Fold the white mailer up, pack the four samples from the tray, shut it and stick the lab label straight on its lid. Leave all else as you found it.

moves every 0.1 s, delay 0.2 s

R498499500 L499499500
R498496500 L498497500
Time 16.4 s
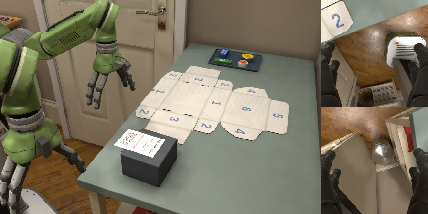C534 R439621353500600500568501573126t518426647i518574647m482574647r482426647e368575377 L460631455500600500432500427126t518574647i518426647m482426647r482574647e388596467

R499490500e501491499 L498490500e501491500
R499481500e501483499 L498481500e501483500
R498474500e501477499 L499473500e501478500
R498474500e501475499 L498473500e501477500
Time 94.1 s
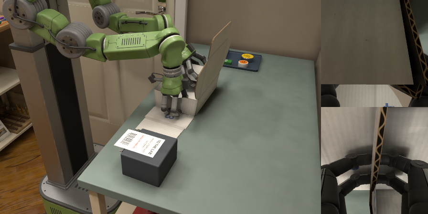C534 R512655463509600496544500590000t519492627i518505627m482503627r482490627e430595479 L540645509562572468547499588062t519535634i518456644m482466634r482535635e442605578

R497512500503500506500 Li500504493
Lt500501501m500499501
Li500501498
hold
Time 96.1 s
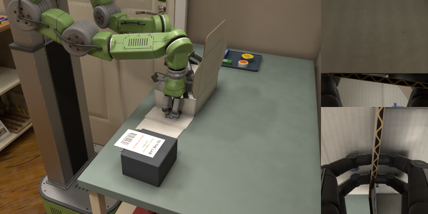C534 R512656463501600500544500590000t519492627i518505627m482503627r482490626e436593478 L538644505562572468547499588089t519554647i518450647m482447648r482550646e443605577

L495496498501501513500t500493500m500509499r500487492
L493494499501501517500t500494500i500506494m500507499r500484493
L492494500502501518500t500497499i500484505m500489500r500505504
L494494500501502518500t500502499i500478506m500483500r500512506
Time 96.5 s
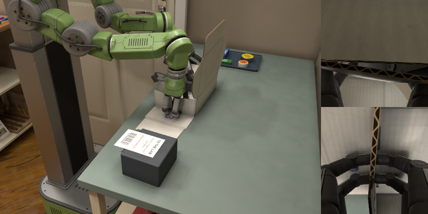C534 R512656463501600500544500590000t519492627i518504627m482503627r482490626e436593478 L536644505555577469547502588069t519552648i518467641m482463646r482542642e445604575

L498493500499504518500i500478506r500514506
L501492501497505518500i500490502m500491500r500510503
L502492502497505518500t499501500r500504501
L501493502497504519500r500497500
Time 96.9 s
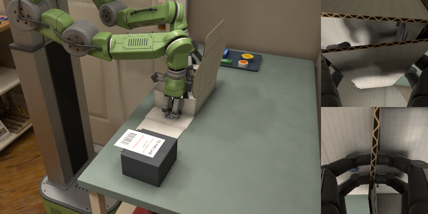C534 R512656463501600500544500590000t519492627i518504627m482503627r482490626e436593478 L534641505534588468548513587087t519553647i518449646m482451647r482554647e452600570

L501493502498504519500i500501500r500495499
L502493502498504518500t500497500
L503493501497504518500r500496499
L503494501497504518500
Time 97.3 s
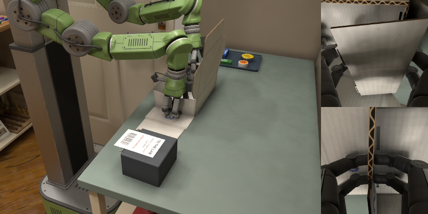C534 R512656463501600500544500590000t519492627i518504627m482503627r482490626e436593478 L533639506508593464548528583093t518555646i518446647m482447647r482556647e462595565

L503494502498504517500t500497500
L502496501499503511500r500497500
Lt501498500r500497500
Lr500497500
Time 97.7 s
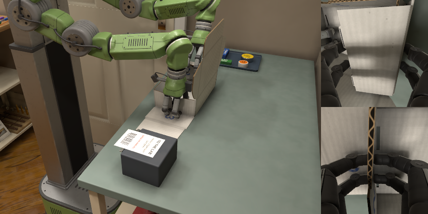C534 R512656463501600500544499590000t519492627i518504627m482503627r482490626e436593478 L534636507483591461544542579090t518553646i518447647m482447647r482554646e474588562

hold
L499499500498500500500t500499501
L500496503492499504500r500497501
L500493505486498507500
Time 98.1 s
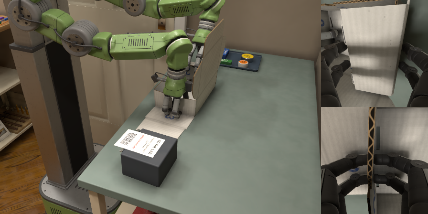C534 R512656463501600500544499590000t519492627i518504627m482503627r482490626e436593478 L534635507479590461543544579090t519553646i518447647m482447647r482553646e477586561

L501493507482498509500
L501493508482499509500
L501495505488499506500r500497500
hold
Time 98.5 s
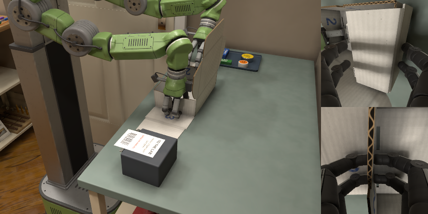C534 R512656463501600500544499590000t519492627i518504627m482503627r482490626e436593478 L534633508473580447538560571090t519553647i518447647m482447647r482553647e478586565

hold
Lt500499499
Lr500498500
Lt500500499i500503500m500503500r500499500
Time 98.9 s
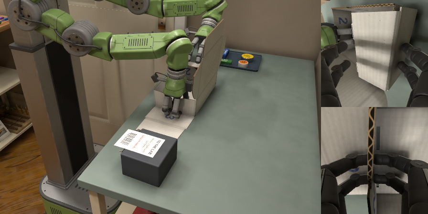C534 R512656463501600500544500590000t519492627i518504627m482503627r482490626e436593478 L534631510469572438534569564090t519553647i518447647m482447647r482552647e479586566

L500502500501500500500t500501500i500509500m500509500
L500503500502500499500i500512496m500512496r500499500
L500503500503500499500i500512492m500512492r500499500
L500503500503500499500i500512486m500512486
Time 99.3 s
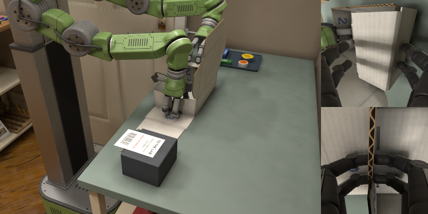C534 R512656463501600500544500590000t519492627i518504627m482503627r482490626e436593478 L534632510469573439534568565085t519553646i518452647m482452647r482553646e479586566

L500503500503500498500i500511487m500511487r500499500
L500504500504500498500i500511491m500511491
L499505499505500498500i500511496m500511496
L499507497506500497500i500507499m500506499
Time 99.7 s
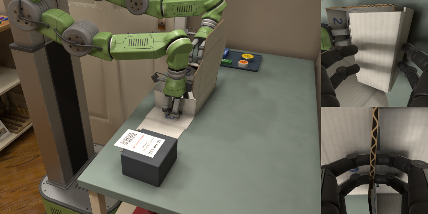C534 R512656463501600500544500590000t519492627i518504627m482503627r482490626e436593478 L534633510471576442535565568069t519554646i518468632m482468632r482553646e478587566

L498508496508500496500i500505500m500505500
L498509497509500496500i500505500m500505500
L499510497510500496500t500493501i500503499m500503499r500492501
L499511497510500495500t500490500i500504498m500504498r500489501
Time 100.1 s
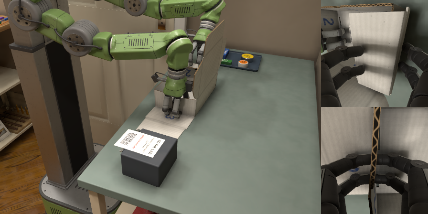C534 R512656463501600500544500590000t519492627i518504627m482503627r482490626e436593478 L534636509475583450538556573061t519553646i518477630m482477630r482553646e477587565

L499512497511500494500r500489500
L499513498511500495500t500496500r500494500
L500513499511500495500i500502499
L500512500511500494500i500501500
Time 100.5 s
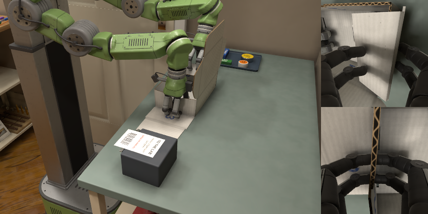C534 R512656463501600500544500590000t519492627i518504627m482503627r482490626e436593478 L534641509482591463542542581049t519545646i518480629m482480629r482545647e475589563

L500511500510499491500
L501512501508498488500i500500501m500500501
L502509501505498489500
L501503501502499493500
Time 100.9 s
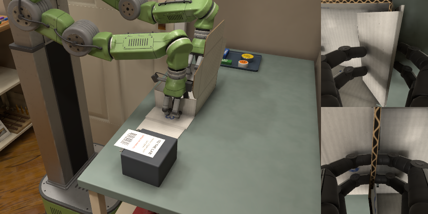C534 R512656463501600500544500590000t519492627i518504627m482503627r482490626e436593478 L534645509492597476545525586048t519545647i518481628m482481628r482543647e473590560

hold
hold
R500500500500500500500 L500500500
hold
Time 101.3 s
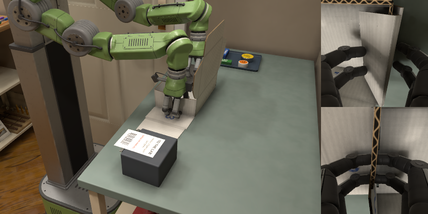C534 R512656463501600500544500590000t519492627i518504627m482503627r482490626e436593478 L535647510501598478545519587049t519545647i518480629m482481629r482543647e468593561

hold
hold
hold
hold
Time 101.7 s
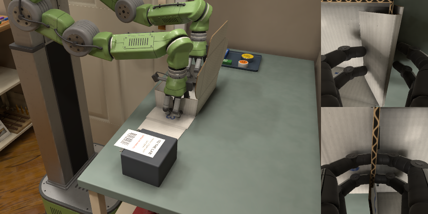C534 R512655462502600499544500590000t519492628i518505628m482503627r482490627e436593478 L535647510500598478545519587049t519545647i518480629m482481629r482543647e468593561

R496508501501500503500 L500501501500499495500
R494513502502500504500 L501503502500498491500
R493513502 L502504502500498486500
R494512502501500503500 L504503501500498483500
L505502501500498481500
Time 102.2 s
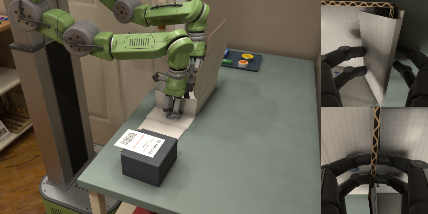C534 R512656462500600500544500590000t519492627i518505627m482503627r482490627e437592478 L535647510506597478545517588049t519545647i518480629m482481629r482543647e465594563

L505501501499498482500
L503501500499499488500
L501500500t500499500i500502499m500501499r500498500
Lt500497500i500503499m500502499r500496500
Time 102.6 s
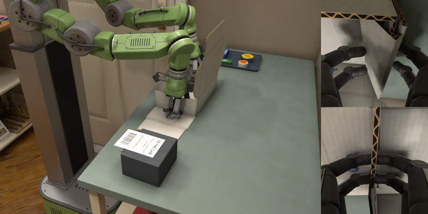C534 R512656463499600501544500590000t519492627i518504627m482503627r482490626e437592477 L538648510530593478545507589049t519545647i518480629m482481629r482543647e456600567

Lt500496500i500504499r500495500
Lt500496500m500503499r500494500
Lt500497500i500505498m500503499r500495500
Lt500497500i500505498m500503499r500495500
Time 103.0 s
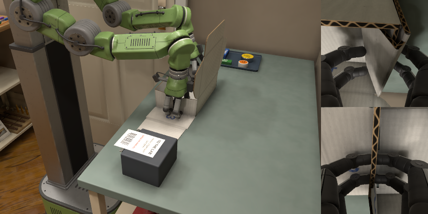C534 R512656463499600501544500590000t519492627i518504627m482503627r482490626e437592477 L538648510534591477545505589046t519542647i518480629m482482628r482540647e454600568

Lt500497499i500506497m500503498r500495499
Lt500496499i500506497r500494499
Lt500496499i500506497m500503498r500494499
Lr500495499
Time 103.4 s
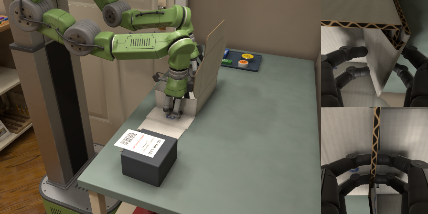C534 R512656463499600501544500590000t519492627i518504627m482503627r482490626e437592477 L538648510534591477545505589040t519539647i518482628m482485627r482534647e454600568

Lt500493498i500511497m500508499r500490496
Lt500488491i500516496m500513498r500487491
Lt500489490i500515496m500512498r500489491
Lt500503493i500489504m500487505r500503491
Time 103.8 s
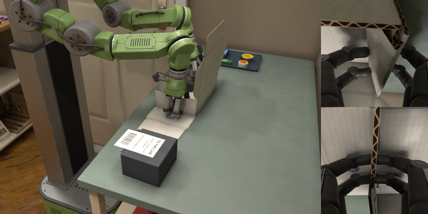C534 R512656463499600501544500590000t519492627i518504627m482503627r482490626e437592477 L538648510534591477545505589031t519534645i518486627m482489625r482527645e454600568

Lt500496492i500483505m500481506r500501492
Li500480505m500480506r500499490
Li500487502m500492502r500497492
Li500492501m500499500r500497496
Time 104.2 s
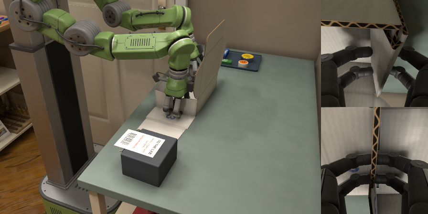C534 R512656463499600501544500590000t519492627i518504627m482503627r482490626e437592477 L538648510534591477545505589026t519527635i518485629m482486629r482523635e454600568

Lt500497499i500497501m500503500r500497499
Li500501500
Li500503500r500497501
Lt500497498i500505499
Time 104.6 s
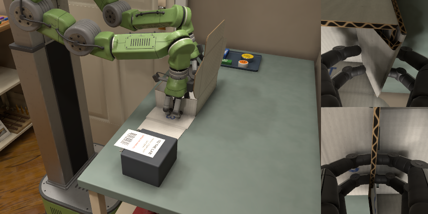C534 R512656463499600501544500590000t519492627i518504627m482503627r482490626e437592477 L538648511534591477545505589034t519522631i518472632m482479631r482521628e454600568

Li500506499m500501499
Li500507498
Li500507498r500498501
Li500506498
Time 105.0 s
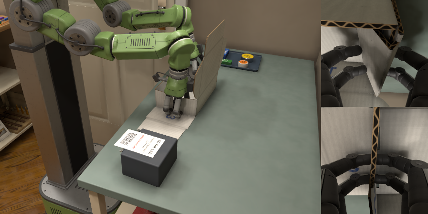C534 R512656463499600501544500590000t519492627i518504627m482503627r482490626e437592477 L538648511534591477545505589031t519521631i518474632m482480631r482520630e454600568

Lt499497498i500506498
hold
hold
Lt500497499i500504499
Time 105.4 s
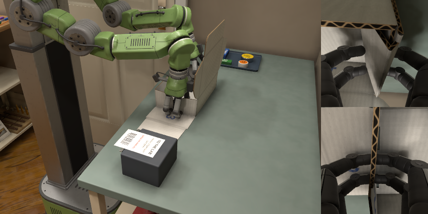C534 R512656463499600501544500590000t519492627i518504627m482503627r482490626e437592477 L538648511534591477545505589026t518520631i518479631m482480630r482520631e454600568

R494512501 Li500503499
hold
Lt501498499m500501500
L502500499500500497500t501500500i500501500m500505500r500499500
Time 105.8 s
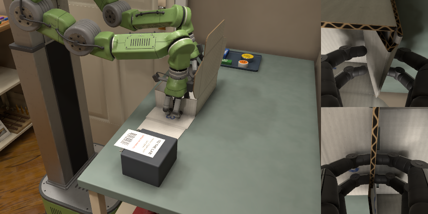C534 R512656463499600501544500590000t519492627i518504627m482503627r482490626e437592477 L538648511534591477545505589023t518520630i518481630m482480630r482520631e454600568

L505500499499500493500i500500501
L506500499498500489500m500505500
L505500499497500488500m500505500
L504501500497500488500i500500499m500505500
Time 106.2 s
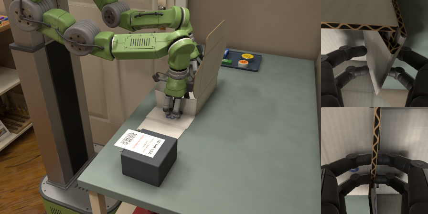C534 R512656463499600501544500590000t519492627i518505627m482503627r482490626e437592477 L540648510540589476546504589024t519520631i518480631m482484630r482520631e453601569

L505501500497500488500m500505500
L506501501496500488500t500497499i500505498m500504498r500495498
L506501501495499488500t500493497i500511495m500509494r500490495
L504501501497499492500t500490495i500515492m500514490r500486492
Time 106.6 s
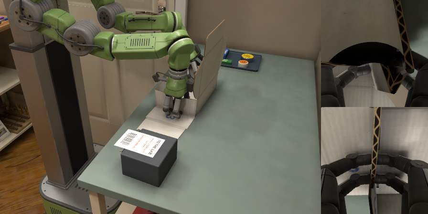C534 R512656463499600501544500590000t519492627i518505627m482503627r482490626e437592477 L542647510554580472546500589023t519520630i518480630m482487631r482519631e448604573

L502500500m500513492r500489494
Lt500496498i500510495
Li500509496
hold
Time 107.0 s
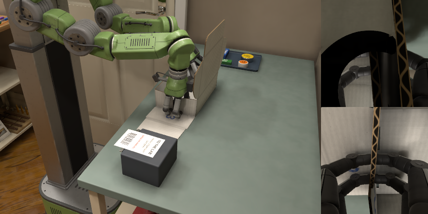C534 R512656463499600501544500590000t519492627i518505627m482503627r482490626e437592477 L543648510561573469546500589011t519514628i518487628m482490629r482513628e444605575

hold
L501503500499500499500
L501507500499500498500
L501511500499500498500
R494512501 L501515500
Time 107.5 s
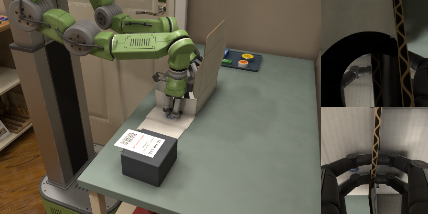C534 R512656463499600501544500590000t519492627i518505627m482503627r482490626e437592477 L544648510561573469545500589010t519514627i518488628m482490629r482513628e444605576

L500520501r500491496
L500523501
L500526501
L500528501
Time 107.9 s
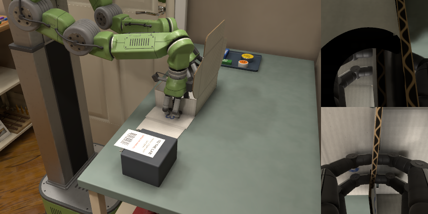C534 R512656463500600501544500590000t519492627i518505627m482503627r482490626e438592477 L544649510561573469545499589006t519513627i518492626m482492628r482513627e444605575

hold
hold
hold
L500514501
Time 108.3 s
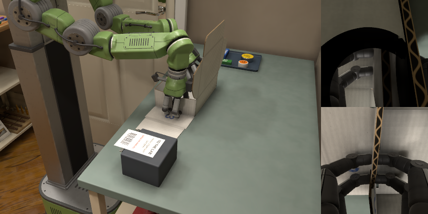C534 R512656463500600501545499590000t519492627i518505627m482503627r482490626e438592477 L544650510561574470545499589006t519514627i518492626m482492628r482513627e445605575

R497512501 L501506502
R499512506 L504504507
R502512513 L507504513
R506512521 L510505521
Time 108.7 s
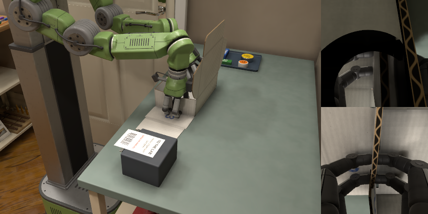C534 R512656463499600501545500590000t519492627i518505627m482503627r482490626e437592477 L544650510560574470545499589006t519513627i518492627m482492628r482513628e445605575

R509512526 L513505526
R509512526 L513505526
R506512521 L511505521
R502512513 L506505513
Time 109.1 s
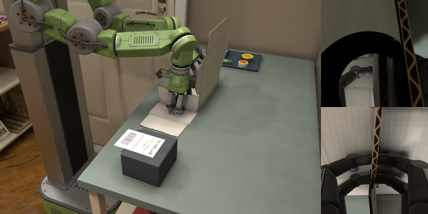C534 R516656470499600501544500590000t519492627i518504627m482503627r482490626e440591479 L547650517561573470545499589006t519513627i518491627m482491629r482513628e444605575

L503505506
hold
hold
R501500501500500500500
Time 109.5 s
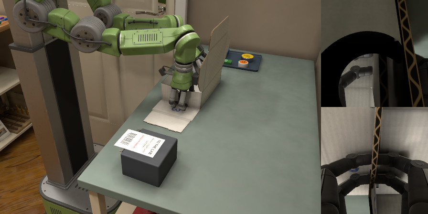C534 R518656474499600501544500590000t519492627i518505627m482503627r482490626e442591480 L550650521561573471544499590006t519513627i518491627m482491629r482513628e443605576

hold
hold
hold
hold
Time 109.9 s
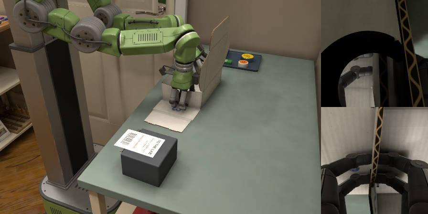C534 R518656474500600501544500590000t519492628i518505628m482503628r482490627e442591481 L550650521561573471544499590006t519513628i518491627m482491629r482513628e443606576

R499502500
R500500500500500500500 Lm500510493
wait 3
Ri500485491m500486491r500514493 L499499499498503498500t500498499m500509494r500493496
Rt500504498i500493496m500493496r500507497 L499495498498503499500t500499500i500502499m500504498r500496499
Rt500499500i500499500m500499500r500501500 L497495498500503504500t500500499i500499500m500499500r500499500
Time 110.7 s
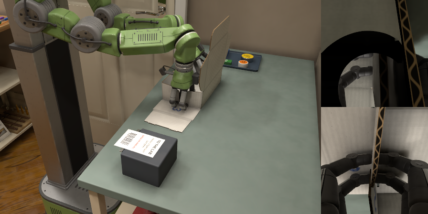C534 R518656474500600500545500590000t519492628i518505628m482503628r482490627e441591481 L550649522561573471544499590006t519513628i518491627m482491629r482513628e443605576

R499499501i500501500m500501500r500499500 L495497498504502509500t500501499m500498500r500500499
R496493501500500500500t500499500i500501500m500501500r500499500 L492501498507501516500t500502499i500498500m500498500r500501499
R493484502498501497500t500499499i500502499m500502499r500499499 L491503497510500520500t500502500i500498500m500498500r500502500
R494466502497501493500t500496499i500503499m500503499r500497499 L490503498511500523500t500504500i500496500m500496500r500504500
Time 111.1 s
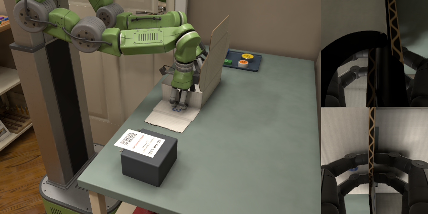C534 R518655474500600500545500590000t519490629i518506629m482505629r482488628e441591481 L549649521554580472547500588008t519514627i518490627m482490629r482514628e446604574

R493452499496502491500t500489501i500514501m500515501r500489501 L490503499512500523500t500509503i500488502m500487501r500511502
R490450487499502491500t500484503i500519502m500520502r500482502 L490502499512500523500t500514502i500482503m500482501r500519502
R485458473503501493500t500482503i500521502m500522502r500480507 L491503499511500523500t500512502i500483503m500483502r500515503
R480474459509500496500t500489500i500515501m500515501r500487504 L493503498510500520500t500508501m500488501r500508501
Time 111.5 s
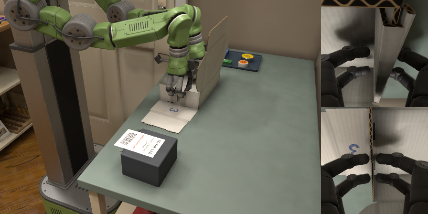C534 R516640474510599496546499589015t519483629i518514629m482513629r482482628e435589482 L544651521526595486547500588022t519521629i518483628m482483629r482521629e458600567

R477490451513500499500t500494500r500495501 L494503499508500516500
R475509450515499501500m500504500r500500497 L496507499505501509500i500497500
R476522455515499501500r500501498 L498512500
R480528466513499501500 L498515500
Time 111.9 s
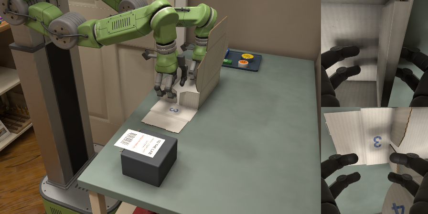C534 R508632458515598509546485587047t519468630i518531630m482531630r482467632e427586478 L541652521501600499547500588046t519532630i518469630m482469631r482532631e472593560

R486526477511499501500 L499513501
R493516489 L499513502i500499502
R499506496 Li500498503m500498503
Li500497504
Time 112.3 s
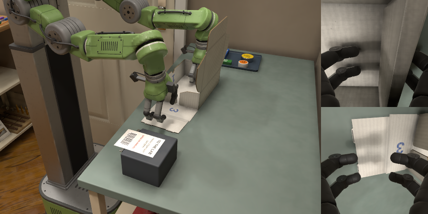C534 R500642446514595528545469584048t519468631i518532630m482532630r482468631e427588471 L541655520501600499548500588046t519532630i518470628m482470628r482532630e474593559

Lm500497504
Li500497506m500497505
Lt499500501i500496506m500496505
R502501500 Lr500500501
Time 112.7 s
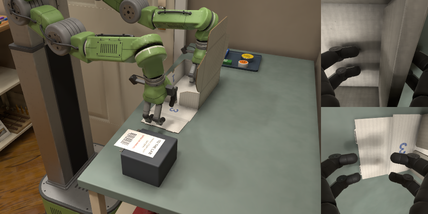C534 R500643445514595528545469584048t519468631i518532630m482532630r482468631e427588470 L541656520501600499548501588046t519532630i518470628m482470628r482532630e474593559

Li500495506m500495505
Lm500495505
Lt500501500i500494507m500494506
L499512503502499500500
Li500494507
